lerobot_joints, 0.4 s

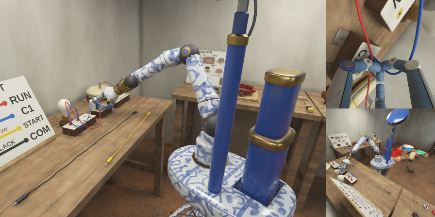R joints 23 36 43 100 50 2 -80, 691 192 73, 68 46 -57, 47 32 82, 1, tips 0 -8 129, 8 3 133, -8 4 133. Torso joints 358. Base. Camera -370 763 542, 64 -66 -39, -71 -70 3
{"j1.pos": 22.6, "j2.pos": 35.9, "j3.pos": 43.2, "j4.pos": 100.5, "j5.pos": 50.0, "j6.pos": 1.9, "j7.pos": -80.4, "grip.pos": 1, "thumb_x.pos": 0.0, "thumb_y.pos": -7.7, "thumb_z.pos": 129.4, "index_x.pos": 8.3, "index_y.pos": 3.2, "index_z.pos": 132.9, "middle_x.pos": -8.5, "middle_y.pos": 3.5, "middle_z.pos": 132.8, "t1.pos": 357.6, "forward.pos": 0.0, "left.pos": 0.0, "turn_left.pos": 0.0}

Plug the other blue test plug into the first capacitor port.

{"j1.pos": 22.7, "j2.pos": 34.9, "j3.pos": 42.9, "j4.pos": 100.8, "j5.pos": 50.1, "j6.pos": 2.5, "j7.pos": -80.0, "grip.pos": 18, "thumb_x.pos": 0.0, "thumb_y.pos": -22.4, "thumb_z.pos": 132.8, "index_x.pos": 17.3, "index_y.pos": 10.2, "index_z.pos": 132.9, "middle_x.pos": -16.6, "middle_y.pos": 10.2, "middle_z.pos": 132.8, "t1.pos": 358.0, "forward.pos": 0.0, "left.pos": 0.0, "turn_left.pos": 0.0}
